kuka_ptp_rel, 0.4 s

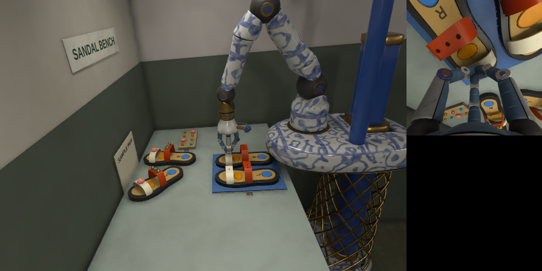R joints -14 28 -15 134 21 20 -50, 381 -2 72, 0 0 -100, 87 50 0, 0, tips 0 -7 144, 7 5 144, -6 4 144. Torso joints 572. Base. Camera 404 989 638, 7 -89 -44, -100 -4 -9

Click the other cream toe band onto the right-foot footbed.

PTP_REL {A1 -1.75, A2 -2.89, A3 -1.86, A4 0.83, A5 -1.54, A6 2.01, A7 1.46}
GRIP(15.4)
SET_thumb({thumb_x 0.0, thumb_y 9.2, thumb_z -7.4})
SET_index({index_x -10.5, index_y -5.9, index_z -9.8})
SET_middle({middle_x 10.5, middle_y -6.1, middle_z -10.0})
